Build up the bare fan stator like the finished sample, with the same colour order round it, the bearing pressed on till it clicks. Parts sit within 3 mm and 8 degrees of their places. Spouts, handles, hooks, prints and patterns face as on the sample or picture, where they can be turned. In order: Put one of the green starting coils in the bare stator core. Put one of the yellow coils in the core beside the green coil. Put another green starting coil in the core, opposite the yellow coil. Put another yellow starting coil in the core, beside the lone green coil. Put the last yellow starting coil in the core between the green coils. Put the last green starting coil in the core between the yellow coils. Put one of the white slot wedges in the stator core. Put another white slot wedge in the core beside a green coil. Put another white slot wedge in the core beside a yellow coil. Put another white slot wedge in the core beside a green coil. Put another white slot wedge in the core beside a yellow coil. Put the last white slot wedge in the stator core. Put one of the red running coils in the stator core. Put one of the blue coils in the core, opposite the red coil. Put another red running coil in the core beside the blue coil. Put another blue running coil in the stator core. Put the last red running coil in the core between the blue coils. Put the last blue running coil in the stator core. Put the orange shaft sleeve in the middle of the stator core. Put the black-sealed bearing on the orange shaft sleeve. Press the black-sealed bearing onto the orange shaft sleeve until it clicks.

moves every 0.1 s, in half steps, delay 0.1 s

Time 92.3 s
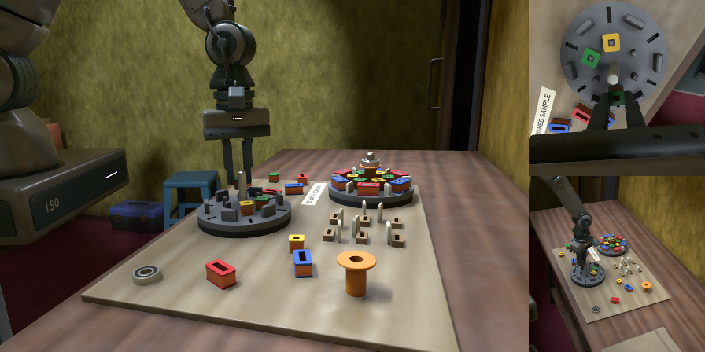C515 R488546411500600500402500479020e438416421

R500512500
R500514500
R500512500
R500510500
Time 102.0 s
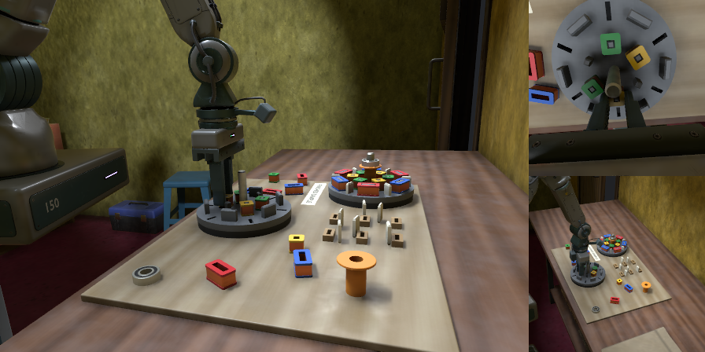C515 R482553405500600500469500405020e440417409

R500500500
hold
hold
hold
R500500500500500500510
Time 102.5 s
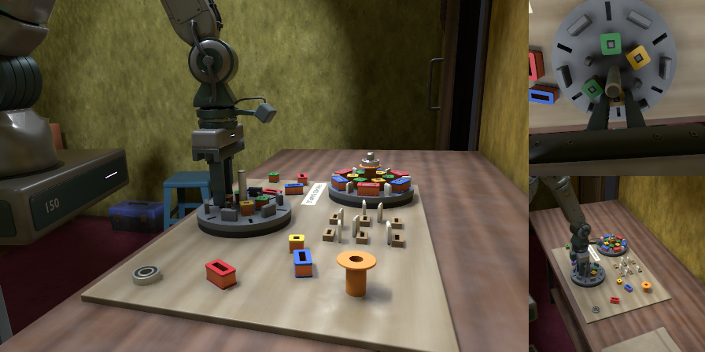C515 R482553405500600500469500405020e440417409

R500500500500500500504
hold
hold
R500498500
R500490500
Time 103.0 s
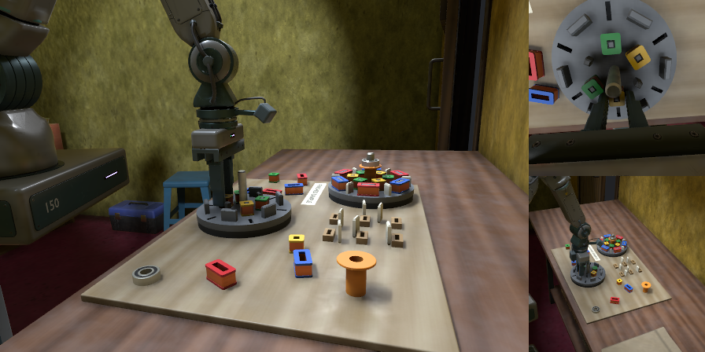C515 R482553405500600500469500405024e440417409

R500476500
R500452500
R501434499
R504422496
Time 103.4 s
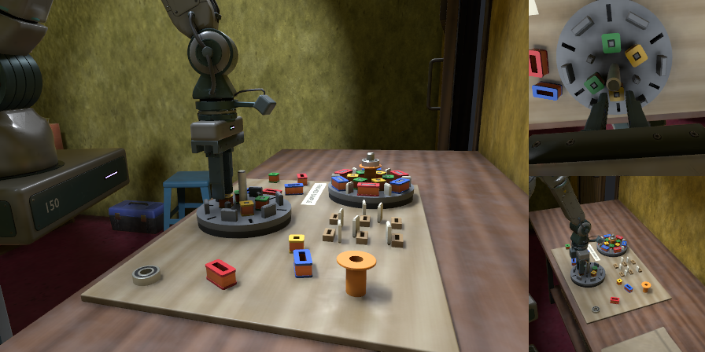C515 R482546405500600500469500405024e433413410

R511426488501498499511
R521440476500494500500
R532460461500492500500
R545482446500492500500
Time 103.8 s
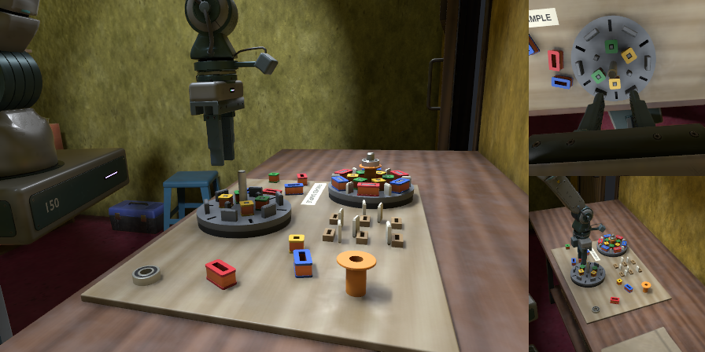C515 R484532401500600500472500404035e426409408

R554498435501490501500
R559510428500490500500
R560520427500490500500
R558534427500490500500
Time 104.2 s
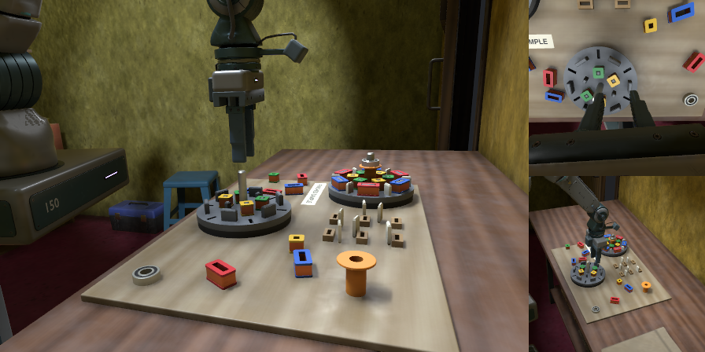C515 R495532388500600500478500402035e434414402

R557548429500490500500
R553562436499490499500
R544566447499492499500
R532560461499494499500
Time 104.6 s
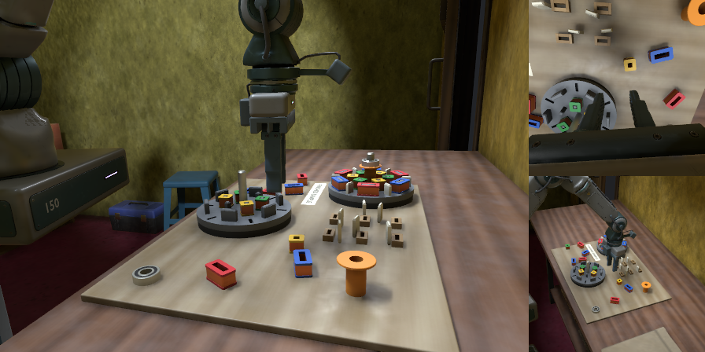C515 R506542374499600500485500401035e447425393

R521548473499496499500
R511530488
R503518497500498500500
hold
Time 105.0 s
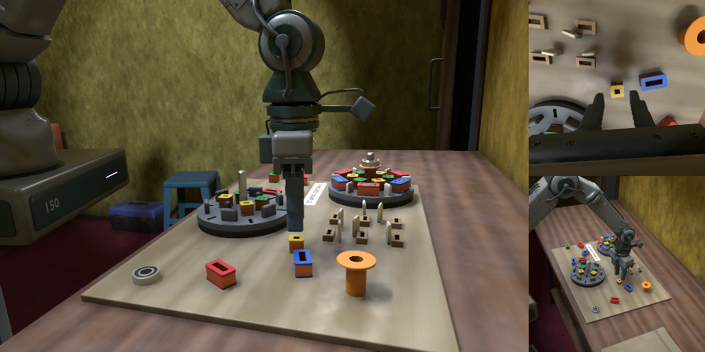C515 R510551369500600500488500401035e452431390

hold
hold
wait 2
R501504499
R504508499
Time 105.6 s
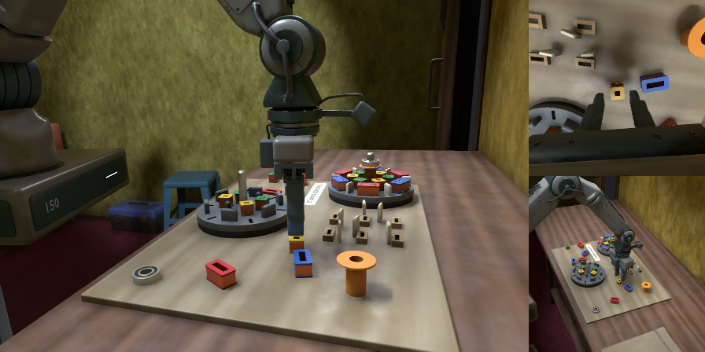C515 R510552369500600500488500401035e452431390

R507512499
R507514499
R504520499
R501522499
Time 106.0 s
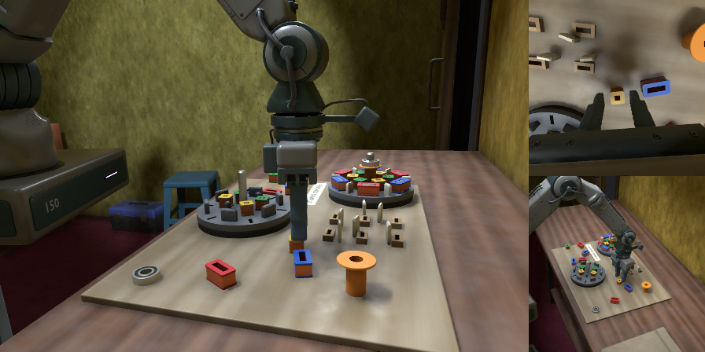C515 R511554369500600500488500401035e454433389

R500520500
R499514501
R499508501
hold
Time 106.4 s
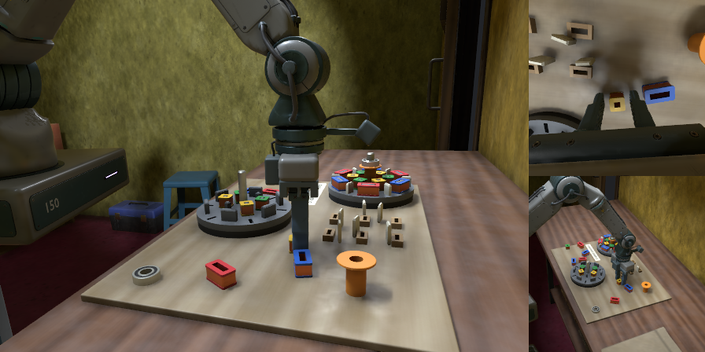C515 R511558369500600500488500401035e455435389

hold
R500500500500500500465
hold
hold
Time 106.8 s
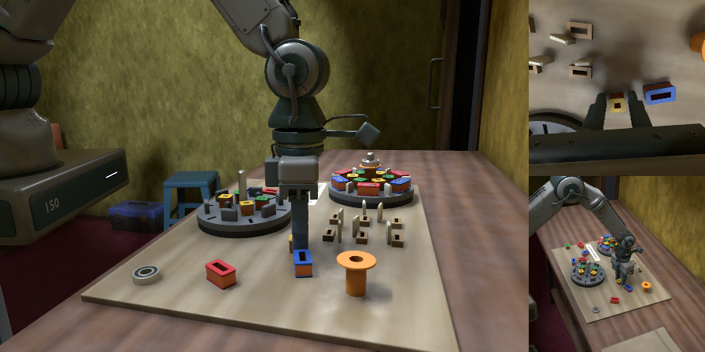C515 R512558369500600500488500401020e455435389

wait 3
R500490500
R499476501
R495454510500494500500
R490436522500486500500
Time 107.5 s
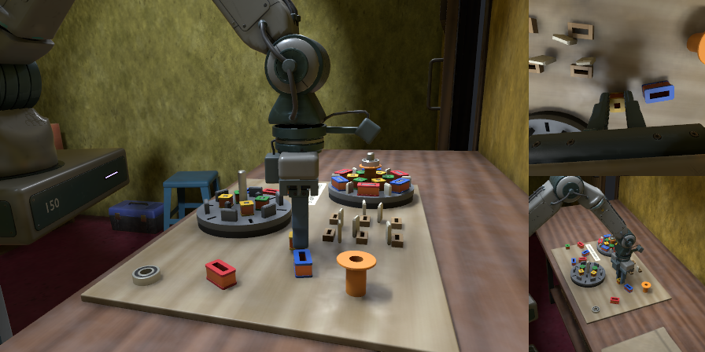C515 R511555369500600500488500401020e453432390

R487420539500476500500
R482414554500470500500
R478416565500468500500
R474422572500468500500
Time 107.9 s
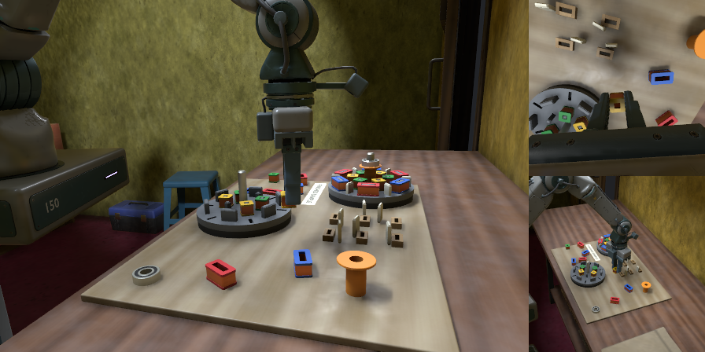C515 R508539378500600499506499400020e443421396

R472440576501468501500
R472460576501466501500
R473482575501466501500
R475496574500468500500
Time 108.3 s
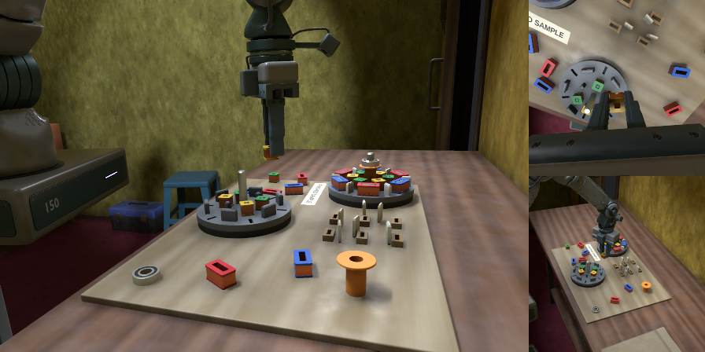C515 R503528393500600500529500404020e434414402

R477510567500468500500
R480522556500466500500
R487534536503466500500
R490544522503468500500
